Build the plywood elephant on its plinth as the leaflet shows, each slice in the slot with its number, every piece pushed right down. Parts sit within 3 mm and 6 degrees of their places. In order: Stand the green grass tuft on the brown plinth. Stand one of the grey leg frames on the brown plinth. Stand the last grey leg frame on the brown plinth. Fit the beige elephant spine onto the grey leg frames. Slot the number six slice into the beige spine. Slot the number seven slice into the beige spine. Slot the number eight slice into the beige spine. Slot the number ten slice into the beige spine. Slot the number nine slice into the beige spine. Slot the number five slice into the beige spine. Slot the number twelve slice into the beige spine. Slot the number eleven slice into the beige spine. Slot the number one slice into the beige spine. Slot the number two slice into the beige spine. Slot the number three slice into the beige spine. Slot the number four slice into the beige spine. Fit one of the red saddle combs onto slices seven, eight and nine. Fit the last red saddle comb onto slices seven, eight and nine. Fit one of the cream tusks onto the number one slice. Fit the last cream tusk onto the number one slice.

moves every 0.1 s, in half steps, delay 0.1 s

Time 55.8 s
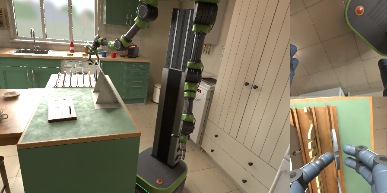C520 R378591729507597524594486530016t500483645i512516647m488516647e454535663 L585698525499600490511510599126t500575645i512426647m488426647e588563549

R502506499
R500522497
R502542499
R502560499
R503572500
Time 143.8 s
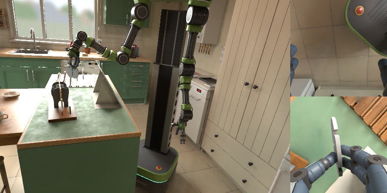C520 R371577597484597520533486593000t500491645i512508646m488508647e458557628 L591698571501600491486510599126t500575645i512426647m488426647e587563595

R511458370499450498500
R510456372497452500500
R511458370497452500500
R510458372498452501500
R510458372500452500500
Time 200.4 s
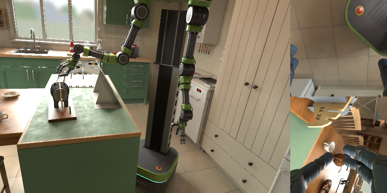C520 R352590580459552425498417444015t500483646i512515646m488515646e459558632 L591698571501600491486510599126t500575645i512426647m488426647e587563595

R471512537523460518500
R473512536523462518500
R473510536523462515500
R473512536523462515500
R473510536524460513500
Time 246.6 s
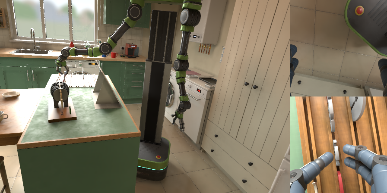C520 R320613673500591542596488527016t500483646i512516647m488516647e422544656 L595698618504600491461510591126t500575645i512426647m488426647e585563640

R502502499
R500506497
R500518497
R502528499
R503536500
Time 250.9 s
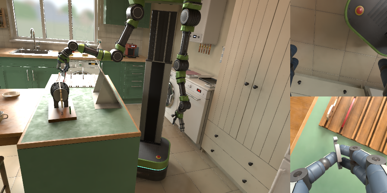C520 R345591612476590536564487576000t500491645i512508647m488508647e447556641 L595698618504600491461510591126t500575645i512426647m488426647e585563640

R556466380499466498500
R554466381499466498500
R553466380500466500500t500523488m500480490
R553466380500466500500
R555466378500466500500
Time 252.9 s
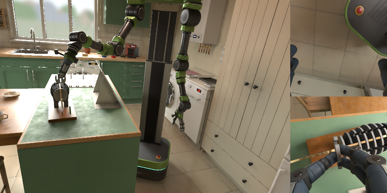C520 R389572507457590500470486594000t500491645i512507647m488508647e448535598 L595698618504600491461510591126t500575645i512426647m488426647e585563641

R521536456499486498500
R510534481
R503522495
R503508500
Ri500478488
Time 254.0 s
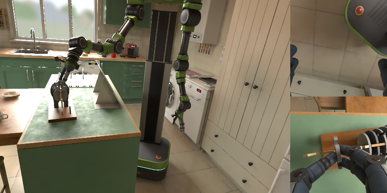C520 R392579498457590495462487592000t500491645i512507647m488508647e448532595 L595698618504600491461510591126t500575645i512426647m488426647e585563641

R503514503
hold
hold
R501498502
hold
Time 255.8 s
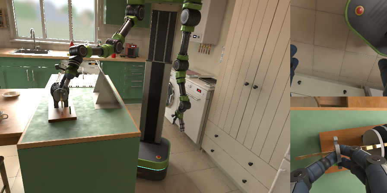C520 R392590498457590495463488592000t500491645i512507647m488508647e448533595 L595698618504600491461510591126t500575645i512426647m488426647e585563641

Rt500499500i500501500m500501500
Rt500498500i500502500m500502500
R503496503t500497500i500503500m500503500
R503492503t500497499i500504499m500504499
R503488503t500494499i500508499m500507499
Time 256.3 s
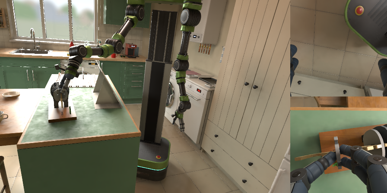C520 R392590498457590495463488592005t500487646i512510647m488510647e448533595 L595698618504600491461510591126t500575645i512426647m488426647e585563641

R501484502t500496500i500506500m500505500
R501482502i500504500
R500478500
R498476494
R493474488
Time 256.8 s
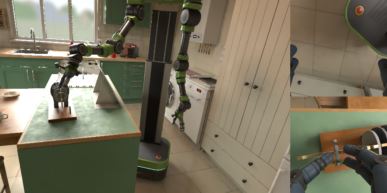C520 R392587498457590495463488592016t500483645i512516647m488516647e448532595 L595698618504600491461510591126t500575645i512426647m488426647e585563641

R489474481
R486476478
R485484476
R485492476
R490506485
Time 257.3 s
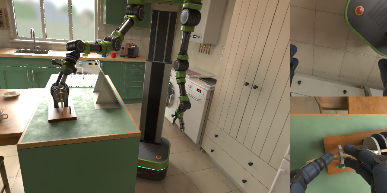C520 R389583493457590495463488592016t500483645i512516647m488516647e445525590 L595698618504600491461510591126t500575645i512426647m488426647e585563641

R495520494
R500530500498500501500
R501530502
R501524502
R501516502
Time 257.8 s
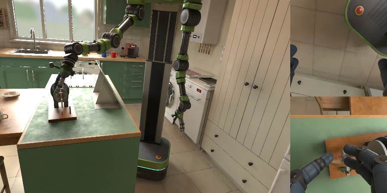C520 R388588492457590494463488592016t500483645i512516647m488516647e444522587 L595698618504600491461510591126t500575645i512426647m488426647e585563641

hold
hold
hold
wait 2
R502476506
R499454511500502500500
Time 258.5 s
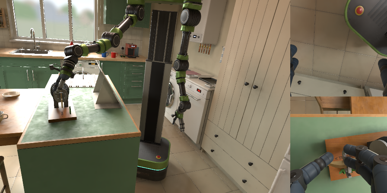C520 R388590491457590494463488592016t500483645i512516647m488516647e444521587 L595698618504600491461510591126t500575645i512426647m488426647e585563641

R492440531500506500500
R481444555500512500500
R471466587500520500500
R462486607500526500500
R457502623502530499500
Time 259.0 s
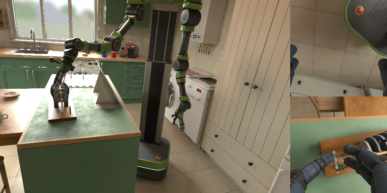C520 R384580501457590497470489595016t500483645i512516647m488516647e445533597 L595698618504600491461510591126t500575645i512426647m488426647e585563641

R453508628503532500500
R455510629501532502500
R455510629501532502500
R455510629500532500500
R453510628502532499500
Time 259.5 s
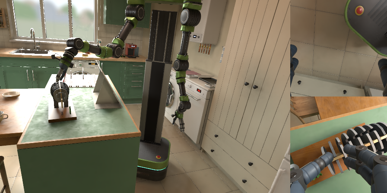C520 R374582528457590507492489599016t500483645i512516647m488516647e446545613 L595698618504600491461510591126t500575645i512426647m488426647e585563641

R453510628500532500500
R453512628501530502500
R455512629501530502500
R453514628503530500500
R453514628502532499500
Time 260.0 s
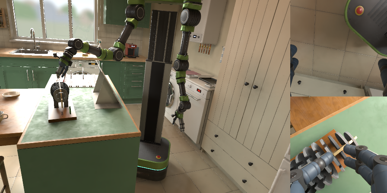C520 R364585555460590516515489598016t500483645i512516647m488516647e448552626 L595698618504600491461510591126t500575645i512426647m488426647e585563640

R453514628502532499500
R455516629500532500500
R453514628501532502500
R455516629501530502500
R453514628501530502500
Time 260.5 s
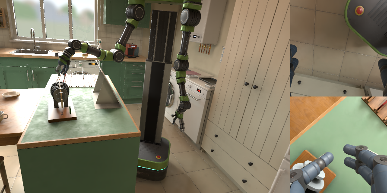C520 R354588582466590525537488592016t500483645i512516647m488516647e448555635 L595698618504600491461510591126t500575645i512426647m488426647e585563640

R455516629500530500500
R453514628500532500500
R453514628500532500500
R453514628503532500500
R453516628503530500500
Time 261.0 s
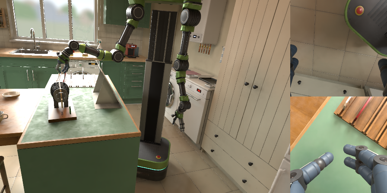C520 R344592610472591532557488582016t500483645i512516647m488516647e446556643 L595698618504600491461510591126t500575645i512426647m488426647e585563640

R453514628502530499500
R453514628500530500500
R455514629500532500500
R455514629501532502500
R455514629501530502500
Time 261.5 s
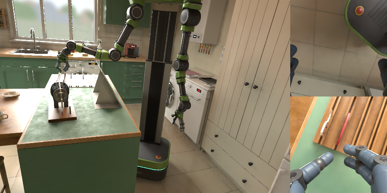C520 R334596637481591538573487567016t500483645i512516647m488516647e440554649 L595698618504600491461510591126t500575645i512426647m488426647e585563640

R453514628501530502500
R455514629500530500500
R453514628500530500500
R455514629500530500500
R455514629500530500500
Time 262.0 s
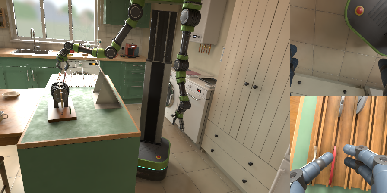C520 R324599664491591541586487549016t500483645i512516647m488516647e430549655 L595698618504600491461510591126t500575645i512426647m488426647e585563640

R455514627501530502500
R459520616501528502500
R466526599501524502500
R477534572500518500500
R486536543
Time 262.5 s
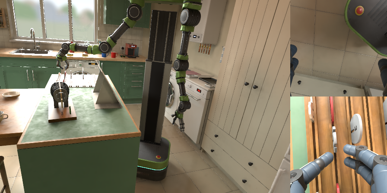C520 R315604689499591543595487530016t500483645i512516647m488516647e417540663 L595698618504600491461510591126t500575645i512426647m488426647e585563640

R495526519
hold
R503502500500500503500
hold
hold
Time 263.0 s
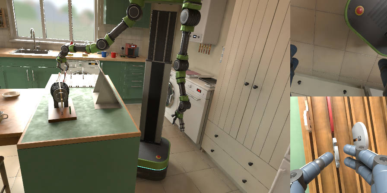C520 R314609692500591542595487527016t500483645i512516647m488516647e415538664 L595698618504600491461510591126t500575645i512426647m488426647e585563640

hold
R502500499
R500506497
R500520497
R502532499
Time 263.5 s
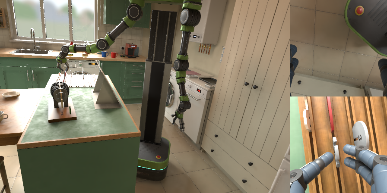C520 R314610692500591542596487527016t500483645i512516647m488516647e414537664 L595698618504600491461510591126t500575645i512426647m488426647e585563640

R504540499
R503538500
R502524499
hold
R503502500
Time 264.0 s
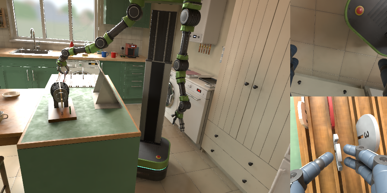C520 R314617692500591542595487527016t500483645i512516647m488516647e411534664 L595698618504600491461510591126t500575645i512426647m488426647e585563640

hold
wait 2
Rt500505500i500495500m500495500
hold
Rt500505500i500495500m500495500
Rt500505500i500495500m500495500
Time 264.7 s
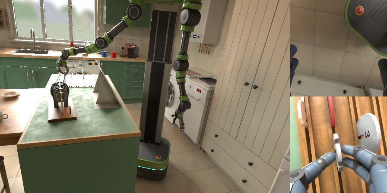C520 R314617692500591542595487527007t500487645i512512647m488511647e411534664 L595698618504600491461510591126t500575645i512426647m488426647e585563640

Rt500505500i500495500m500495500
Rt500505500i500495500m500495500
Rt500504498i500496498m500496498
Rt500514493i500489495m500490495
Rt500522487i500483491m500483491
Rt500524485i500481490m500481490
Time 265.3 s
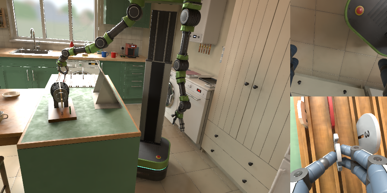C520 R314617692500591542595487527001t500491645i512509647m488508647e411534664 L595698618504600491461510591126t500575645i512426647m488426647e585563640

R503494500t500523486i500480490
R503488500t500522487
R503482500m500481490
R501478502
R505466496
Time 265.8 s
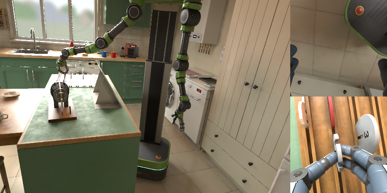C520 R314616692500591542595487527000t500492644i512509646m488508646e412535664 L595698618504600491461510591126t500575645i512426647m488426647e585563640

R508446491500498500500
R516436469500492500500
R528440443500484500500
R540452414500478500500
R549462394500472500500
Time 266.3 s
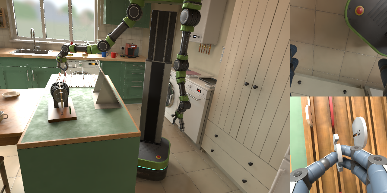C520 R316605686497591542594488532000t500492644i512509646m488508646e422544661 L595698618504600491461510591126t500575645i512426647m488426647e585563640

R553466383502470499500
R553470377502468499500
R553470377500468500500
R553470377499468498500
R555470378499468498500
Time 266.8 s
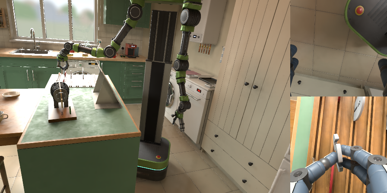C520 R326598660488590541584488552000t500492644i512509646m488508646e435552653 L595698618504600491461510591126t500575645i512426647m488426647e585563640

R555468378499468498500
R555470378500468500500
R555468378500468500500
R555468378500468500500
R556468377499468498500
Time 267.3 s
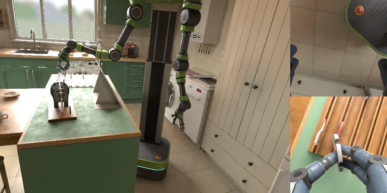C520 R337592634479590537570487571000t500492644i512509646m488508646e444556647 L595698618504600491461510591126t500575645i512426647m488426647e585563640

R553468377499468498500
R555470378499468498500
R555468378500468500500
R555468378500468500500
R553468377500468500500
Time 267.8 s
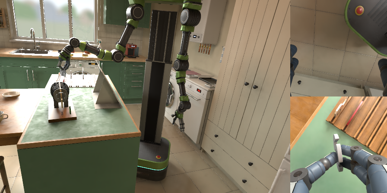C520 R348586607471590531551487585000t500492644i512509646m488508646e448557641 L595698618504600491461510591126t500575645i512426647m488426647e585563640

R553468377499468498500t500521488i500479489
R555468378499468498500
R553468380497468500500
R553468380498468501500
R553468380500468500500
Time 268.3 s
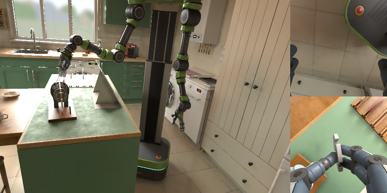C520 R359580581464590524530487595000t500492644i512509646m488508646e449555633 L595698618504600491461510591126t500575645i512426647m488426647e585563640

R555468378499468498500
R553468377499468498500
R553470377499466498500
R553472377500466500500
R555474378500466500500
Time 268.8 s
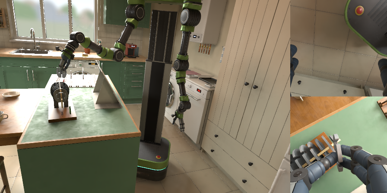C520 R369574554460590515506487599000t500492644i512509646m488508646e447550622 L595698618504600491461510591126t500575645i512426647m488426647e585563640

R555476378498468501500
R555476378497468500500
R553476377497468500500
R553476377499466498500
R552478378500468500500
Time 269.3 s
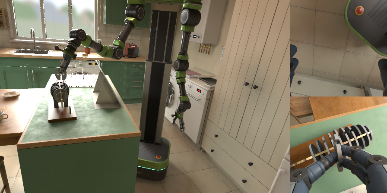C520 R380569527457590505483487598000t500492644i512509646m488508646e447543608 L595698618504600491461510591126t500575645i512426647m488426647e585563640

R550486388500470500500
R544504403498474501500
R533522428497480500500
R521536456497486500500
R510534481
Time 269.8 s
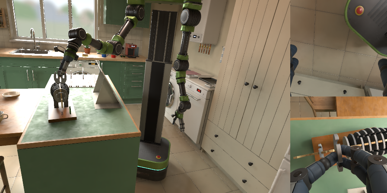C520 R389569505457590497464486592000t500492644i512509646m488508646e447535598 L595698618504600491461510591126t500575645i512426647m488426647e585563641

R506522495
R503508500
hold
hold
R500502500503500500500
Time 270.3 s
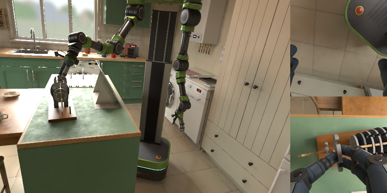C520 R390573504457590495462487592000t500492644i512509646m488508646e447535598 L595698618504600491461510591126t500575645i512426647m488426647e585563641

R499508498
R499514498
R500518500
R501514502
Rt500521489m500481490
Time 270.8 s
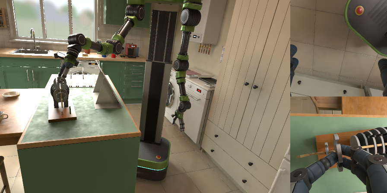C520 R390576503457590496462486592000t500492644i512509646m488508646e447534597 L595698618504600491461510591126t500575645i512426647m488426647e585563641

R503500503
hold
hold
R501510502
R503524503
R503536503501498502500
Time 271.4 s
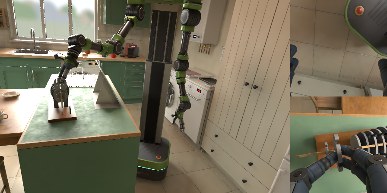C520 R390578503457590496462486592000t500492644i512509646m488508646e447534597 L595698618504600491461510591126t500575645i512426647m488426647e585563641

R503540503
R504536502
R503530503
R503524503
R501522502
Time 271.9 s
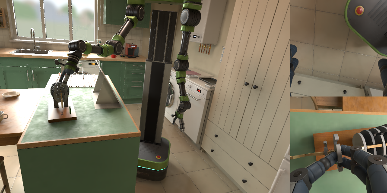C520 R390585503457590497462485591000t500492644i512509646m488508646e448535598 L595698618504600491461510591126t500575645i512426647m488426647e585563641

R501516502
R501506502
hold
hold
Rt500516492i500484492m500485493
